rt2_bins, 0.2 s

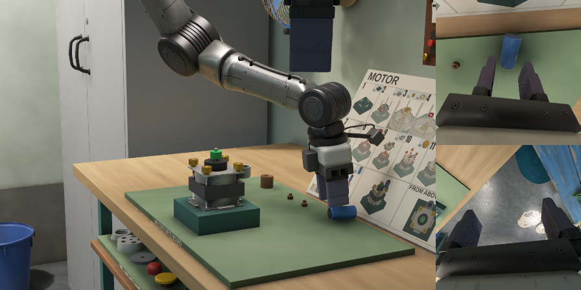R 420 -300 361, 0 0 -100, 0 -100 0, 94. L 486 232 58, 13 3 -99, 29 -96 0, 37. Base. Camera 400 -1014 418, -10 97 -21, 99 10 0

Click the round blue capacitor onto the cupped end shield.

0 128 128 128 128 128 128 0 130 129 117 128 128 128 153 128 128 128
